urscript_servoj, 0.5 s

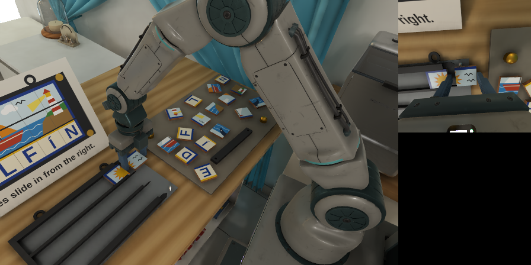R joints -10 36 -9 109 9 35 2, 545 21 22, 0 0 -100, -13 -99 0, 59. Torso joints 474. Camera 189 395 626, 29 -66 -70, -87 -48 9
servoj([-0.1727, 0.6305, -0.1616, 1.9058, 0.1573, 0.6159, 0.0432])
rq_move(118)
set_torso([0.474])

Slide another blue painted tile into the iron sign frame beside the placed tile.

servoj([-0.2073, 0.6396, -0.1622, 1.8934, 0.1584, 0.6199, 0.0781])
rq_move(123)
